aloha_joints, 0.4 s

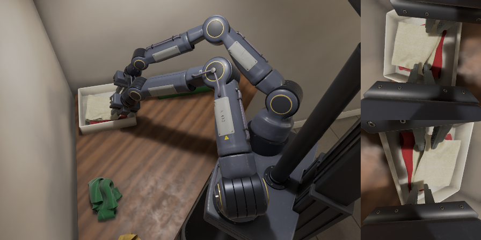R joints 3 66 21 62 -39 35 -107, 703 -53 48, 40 30 -86, 62 61 50, 15. L joints -55 83 -65 79 -124 -27 119, 649 37 50, 56 11 -82, -62 -61 -50, 15. Torso joints 460. Base. Camera 95 521 889, 28 -55 -78, -87 -50 4
[-0.955, 1.446, -1.134, 1.387, -2.169, -0.467, 2.072, 0.13, 0.048, 1.149, 0.371, 1.085, -0.677, 0.603, -1.863, 0.14, 0.460, 0.000, 0.000, 0.000]

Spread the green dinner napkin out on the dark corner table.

[-0.931, 1.388, -1.076, 1.413, -2.140, -0.456, 2.006, 0.13, 0.003, 1.138, 0.316, 1.091, -0.698, 0.633, -1.807, 0.14, 0.460, 0.000, 0.000, 0.000]
